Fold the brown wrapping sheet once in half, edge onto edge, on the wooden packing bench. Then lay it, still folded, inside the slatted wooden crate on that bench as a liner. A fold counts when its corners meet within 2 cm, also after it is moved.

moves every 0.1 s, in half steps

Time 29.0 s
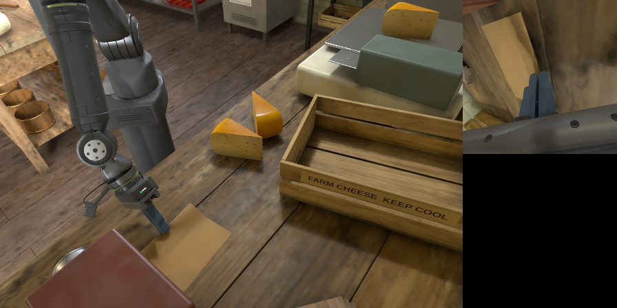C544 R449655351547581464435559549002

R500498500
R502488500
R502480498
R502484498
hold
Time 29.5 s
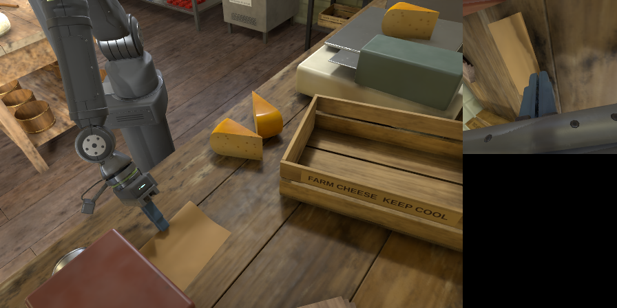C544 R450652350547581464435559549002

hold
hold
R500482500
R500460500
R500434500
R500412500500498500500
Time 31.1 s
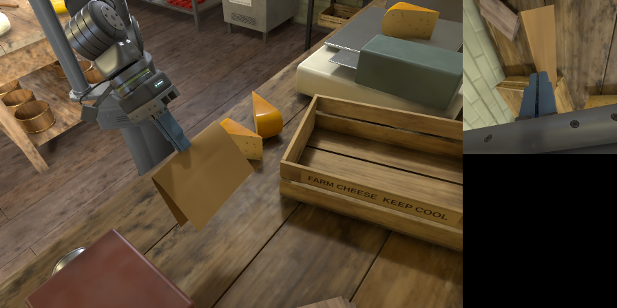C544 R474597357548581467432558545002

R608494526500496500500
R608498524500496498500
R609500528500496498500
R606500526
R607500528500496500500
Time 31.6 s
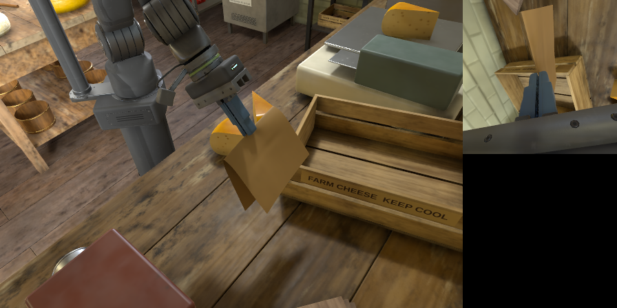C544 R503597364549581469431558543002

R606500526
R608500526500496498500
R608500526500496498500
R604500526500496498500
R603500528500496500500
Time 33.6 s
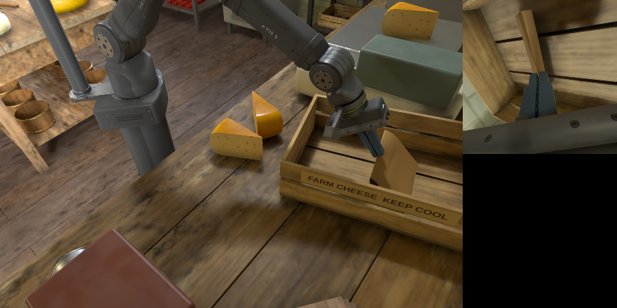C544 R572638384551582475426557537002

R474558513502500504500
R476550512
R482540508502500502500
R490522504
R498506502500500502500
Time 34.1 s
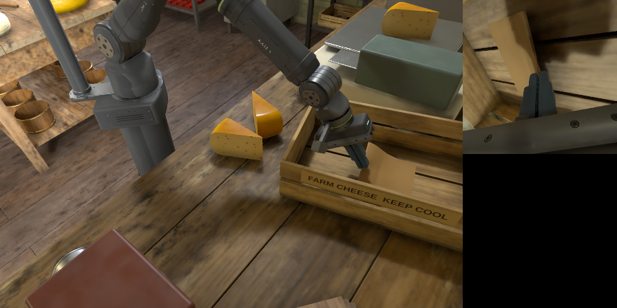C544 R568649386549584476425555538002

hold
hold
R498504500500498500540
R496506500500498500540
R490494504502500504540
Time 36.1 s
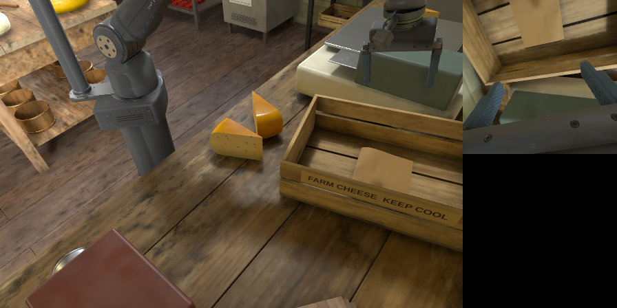C544 R581602402516598492412517544110

hold
hold
hold
hold
hold
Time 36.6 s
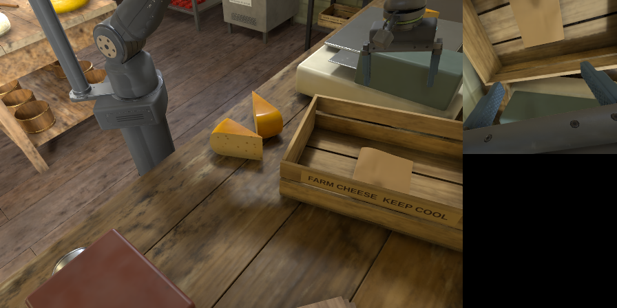C544 R581603402516598492412518544110

hold
hold
hold
hold
hold
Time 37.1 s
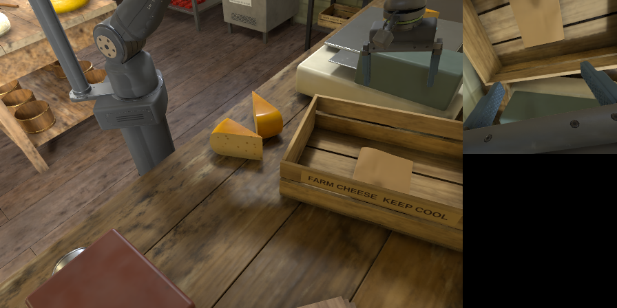C544 R581603402516598492412518544110

done
